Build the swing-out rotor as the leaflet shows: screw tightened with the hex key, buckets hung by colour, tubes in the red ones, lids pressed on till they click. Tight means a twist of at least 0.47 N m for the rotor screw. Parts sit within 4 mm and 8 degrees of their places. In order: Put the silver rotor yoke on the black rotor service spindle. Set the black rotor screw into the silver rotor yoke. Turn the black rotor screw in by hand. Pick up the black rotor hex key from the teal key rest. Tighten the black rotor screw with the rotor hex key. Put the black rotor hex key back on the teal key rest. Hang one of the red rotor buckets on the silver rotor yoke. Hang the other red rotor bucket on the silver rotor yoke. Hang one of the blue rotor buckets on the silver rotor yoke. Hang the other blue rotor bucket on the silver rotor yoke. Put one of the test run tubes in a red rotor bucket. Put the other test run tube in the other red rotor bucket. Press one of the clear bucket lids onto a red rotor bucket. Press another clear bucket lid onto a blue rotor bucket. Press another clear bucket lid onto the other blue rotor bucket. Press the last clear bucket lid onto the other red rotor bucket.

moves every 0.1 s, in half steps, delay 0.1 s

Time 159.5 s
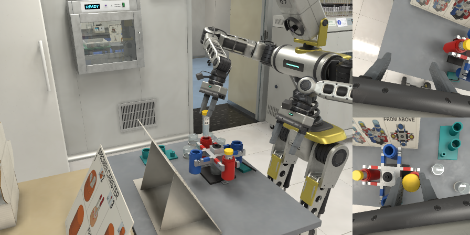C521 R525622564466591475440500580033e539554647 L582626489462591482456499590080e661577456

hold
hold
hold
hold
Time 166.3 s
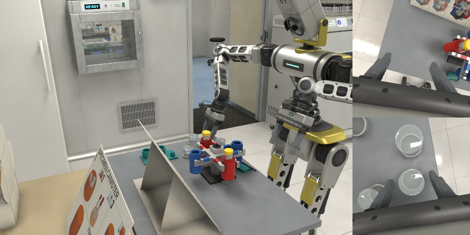C521 R533675621466593487463500593072e558582687 L582625489462591482456499590080e661577456

R500516500
hold
hold
R500500500500500500460
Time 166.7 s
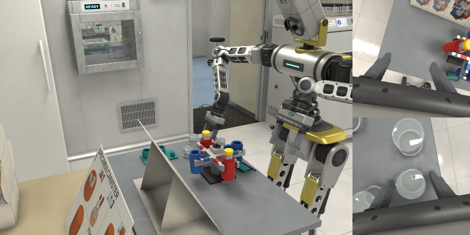C521 R533677621466593487463500593072e558583686 L582626489462591482456499590080e661577456

R500500500500500500460
R500500500500500500460
hold
hold
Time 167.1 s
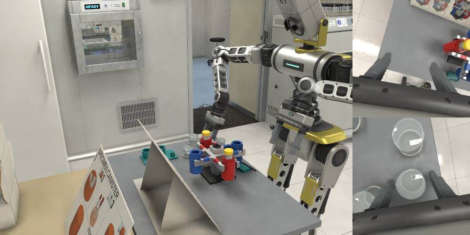C521 R533677621466593487463500593061e558583686 L582626489462591482456499590080e661577456

R500500500500500500460
R500500500500500500490
R500500500500500500490
R500500500500500500490
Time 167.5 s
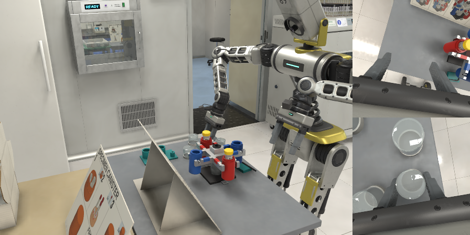C521 R533677621466593487463500593050e558583686 L582626489462591482456499590080e661577456

hold
hold
hold
hold
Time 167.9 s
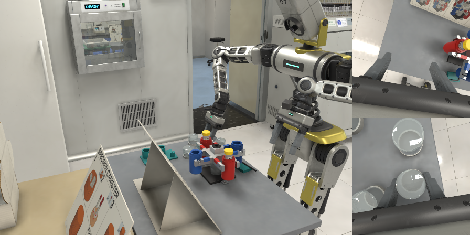C521 R533677621466593487463500593050e558583686 L582626489462591482456499590080e661577456

hold
hold
hold
hold
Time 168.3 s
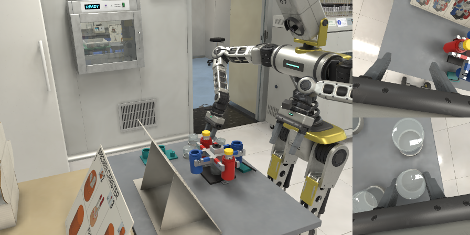C521 R533677621466593487463500593050e558583686 L582626489462591482456499590080e661577456

hold
hold
hold
hold
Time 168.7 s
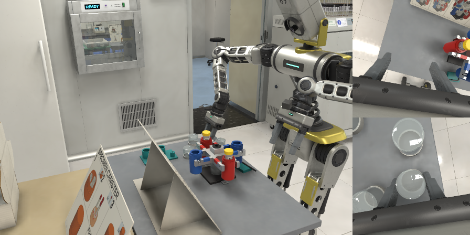C521 R533677621466593487463500593050e558583686 L582626489462591482456499590080e661577456

hold
hold
hold
hold
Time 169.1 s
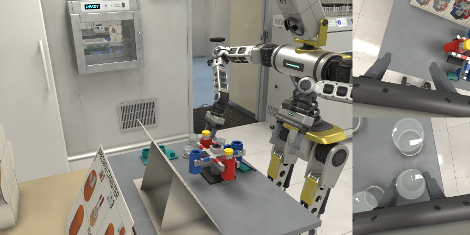C521 R533677621466593487463500593050e558583686 L582626489462591482456499590080e661577456

hold
R500492498
R500482496
R501466488500498500500
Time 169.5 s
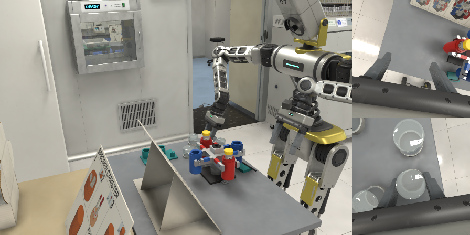C521 R533675620466593487463500593050e558583686 L582626489462591482456499590080e661577456

R503448478500494500500
R504434464500492500500
R504426450500490500500
R507422442500488500500
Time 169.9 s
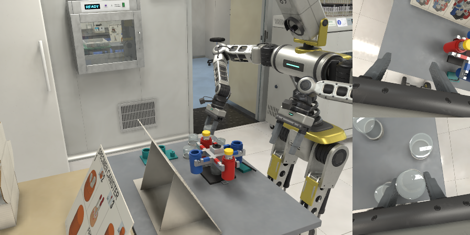C521 R534661613467593485458500591050e557579686 L582625489462591482456500590080e661577456

R507422440500488500500
R507422438500488500500
R507422438500488500500
R507426436500488500500
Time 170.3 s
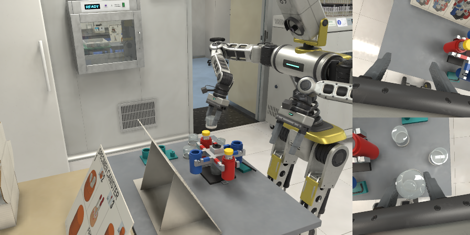C521 R535643599468593482450500586050e551574679 L582626489462591482456500590080e661577456

R507434430500486500500e461462440
R508452422500486500500
R508470416500488500500
R511486408500488500500
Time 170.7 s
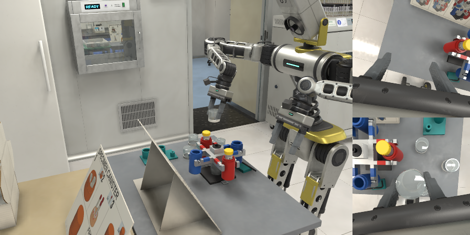C521 R537632582470593479441499581050e541568664 L582626489462591482456500590080e661576456

R511494402500488500500
R511500400498488500500e475496403
R511500398498488500500e483494403
R511498400500488500500e491496401
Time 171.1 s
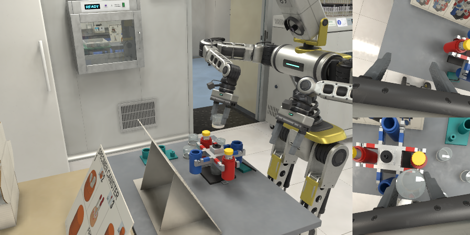C521 R539632560472593477434499575050e535567641 L582626489462591482456500590080e661577456

R511498400500486500500e497502408
R511500402498486500500e502506414
R511500402498488500500e508506416
R511500404498488500500e514506419
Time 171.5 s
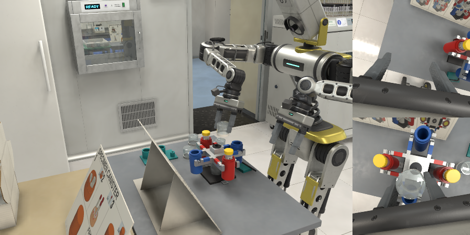C521 R541632538475593474427499568050e535568620 L582626489462591482456500590080e661576456

R511502408498488500500
R508506424498490502500
R507510446500494502500
R503512470500496500500
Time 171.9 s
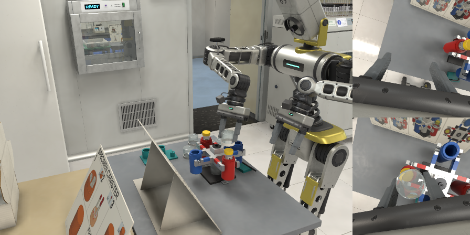C521 R543633521477593473422499563050e539570606 L582625489462591482456500590080e661577456

R501510486
R498506496
hold
hold
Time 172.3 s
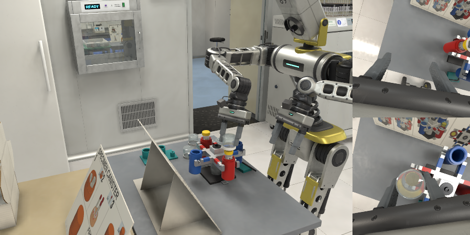C521 R543634519477593472422500562050e540571604 L582625489462591482456499590080e661577456

hold
hold
hold
hold
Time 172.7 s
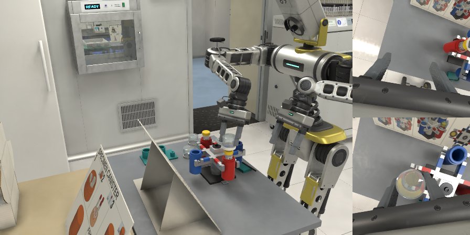C521 R543634519477593472422500562050e540571604 L582626489462591482456499590080e661577456

hold
hold
hold
hold
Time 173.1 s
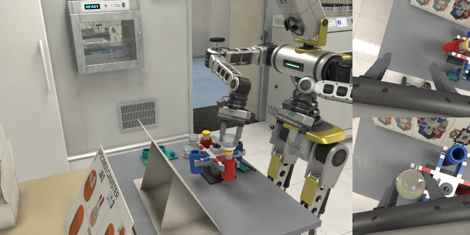C521 R543634519477593472422500562050e540571604 L582626489462591482456499590080e661577456

hold
hold
hold
hold
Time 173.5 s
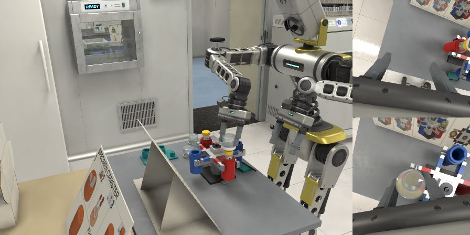C521 R543634519477593472422500562050e540571604 L582626489462591482456499590080e661577456

hold
hold
hold
hold
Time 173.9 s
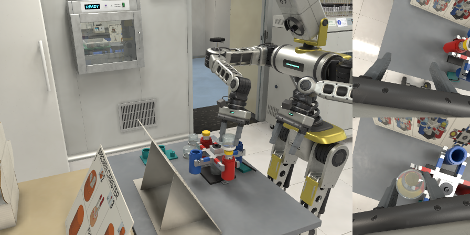C521 R543634519477593472422500562050e540571604 L582626489462591482456499590080e661577456

hold
hold
hold
hold
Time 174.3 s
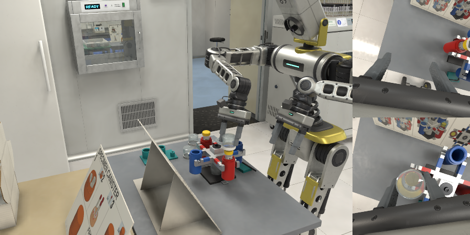C521 R543634519477593472422500562050e540571604 L582626489462591482456499590080e661577456

hold
hold
hold
hold
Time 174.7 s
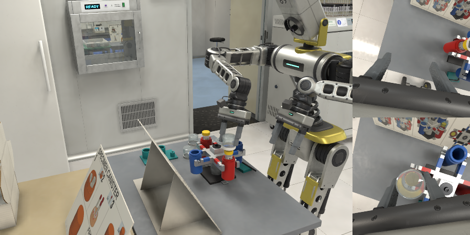C521 R543634519477593472422500562050e540571604 L582626489462591482456499590080e661577456

hold
hold
hold
hold
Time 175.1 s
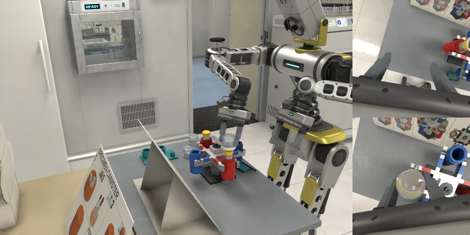C521 R543634519477593472422500562050e540571604 L582626489462591482456499590080e661577456

hold
hold
hold
hold
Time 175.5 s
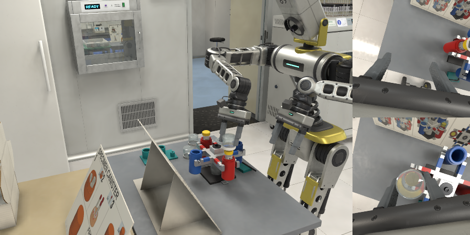C521 R543634519477593472422500562050e540571604 L582626489462591482456499590080e661577456

hold
hold
hold
hold
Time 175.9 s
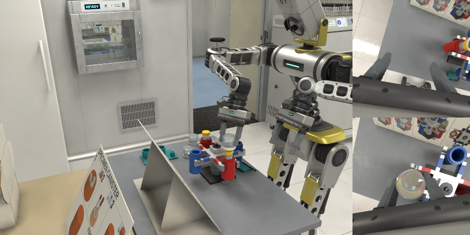C521 R543634519477593472422500562050e540571604 L582626489462591482456499590080e661577456

hold
R500502500
R500506500
R502512498500500502500
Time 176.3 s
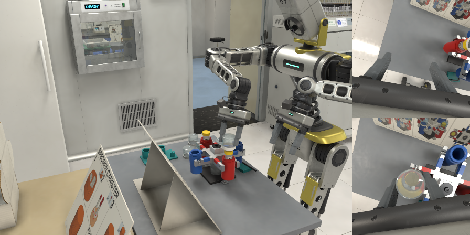C521 R543635519477593472422500562050e540571604 L582626489462591482456499590080e661577456

R502516498
R500524498
R500532500
R500532500
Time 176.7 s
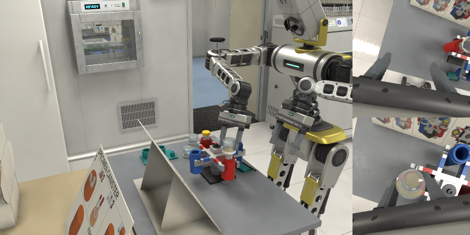C521 R543640519477593472422499562050e540574603 L582626489462591482456499590080e661577456

R500528500
R500524500
R500522500
R500518500
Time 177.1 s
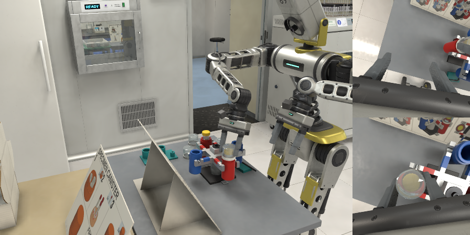C521 R543646519477593472422499562050e540577603 L582626489462591482456499590080e661577456

R500518500
R500520500
R500522500
hold
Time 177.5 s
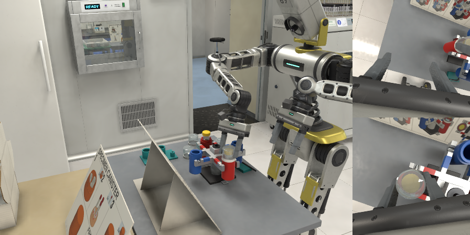C521 R543646519476593472422499562050e540578602 L583625490462591482456500590080e661577456

hold
hold
hold
hold
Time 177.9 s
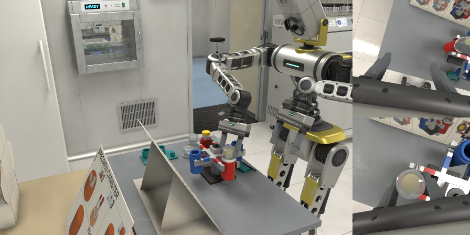C521 R543646519476593472421499562050e540578602 L583625490462591482456500590080e661577456

hold
hold
hold
hold
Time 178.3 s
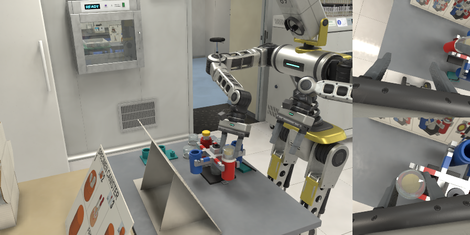C521 R543647519476593472421499562050e540578602 L583625490462591482456500590080e661577456

hold
hold
hold
hold
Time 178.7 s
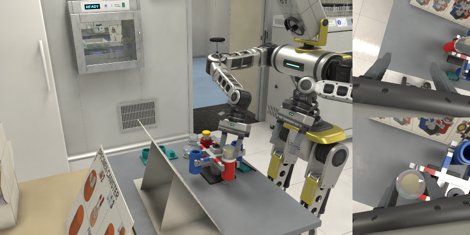C521 R543647519476593472421499562050e540578602 L583625490462591482456500590080e661577456

hold
hold
hold
hold
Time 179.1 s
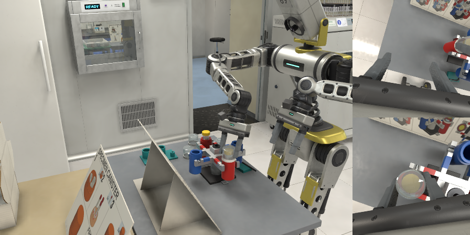C521 R543647519476593472421499562050e540578602 L583625490462591482456500590080e661577456

R500512502
R502506502500500498520
R502504502
R500498500
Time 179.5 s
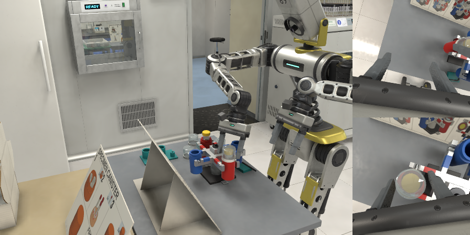C521 R543647519477593472421499562070e540578603 L582626489462591482456499590080e661577456

hold
hold
hold
R500498500
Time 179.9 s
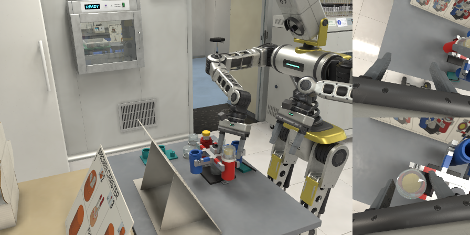C521 R543647519477593472421499562070e540578603 L582625489462591482456499590080e661577456

R500490500
R500480500
R498466502
R496456508500500500503
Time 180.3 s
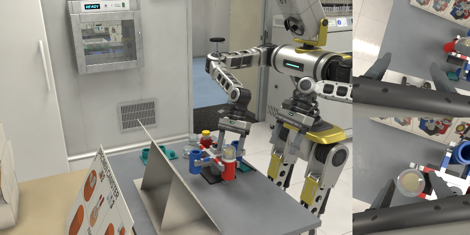C521 R543642519477593471421499562070e540576604 L582625489462591482456499590080e661577456

R487454523500502500500
R476458539500504500500
R465468560500506500500
R454476576498506502500e480478581
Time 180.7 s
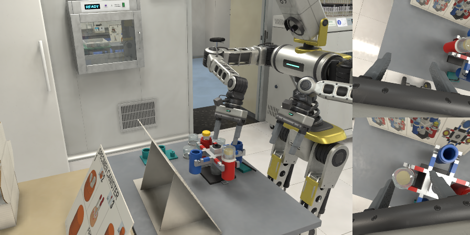C521 R538633528476593472423499564073e537570613 L582626489462591482456499590080e661577456

R450484584498506502500e484480589
R450488586500508500500
R450492586500508500500
R448494586500508502500
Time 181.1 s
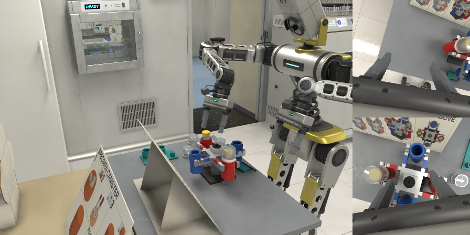C521 R527630547473592472427500568073e534568633 L582626489462591482456499590080e661577456

R448498588500508502500
R448500588500506500500
R448500588500506500500
R450502586498508502500e522502579
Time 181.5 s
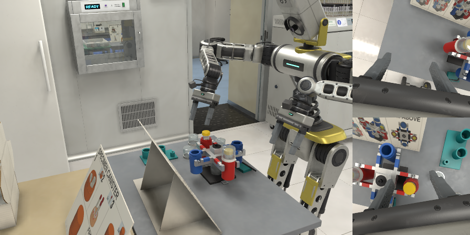C521 R516629567471592473431499572073e537569653 L582626489462591482456499590080e661577456

R454512576498508502500e523500567
R461526564500508500500e519510553
R472550545500508500500
R483572525500508502500
